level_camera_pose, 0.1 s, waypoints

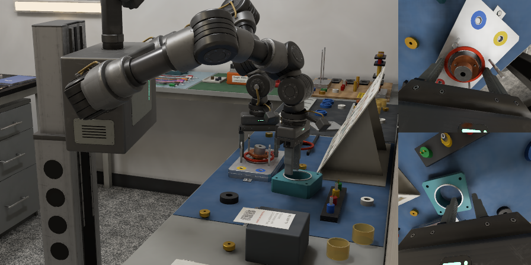R 241 490 1380, 0 100 0, -51 0 -86, 34. L 177 520 1592, 0 100 1, -100 0 0, 90. Base. Camera 566, 0 28 96, 100 0 0
R560623595500600500449500414034 L544630648500600501400500500090 B500500500

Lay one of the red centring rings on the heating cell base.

R560623595500600500450500414034 L544632648500600501400500499086
